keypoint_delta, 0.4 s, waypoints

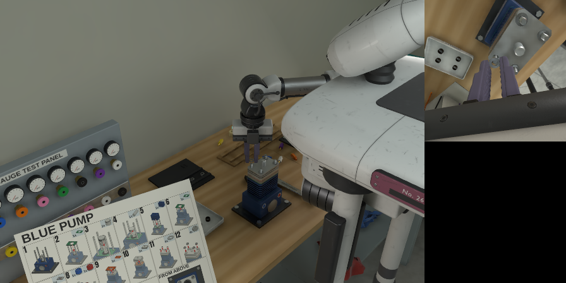R 91 729 1034, -1 100 0, 100 1 -3, 14. Base. Camera 1751, -2 54 84, 100 3 0

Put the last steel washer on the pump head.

R498511500507500501498499501 B500500500
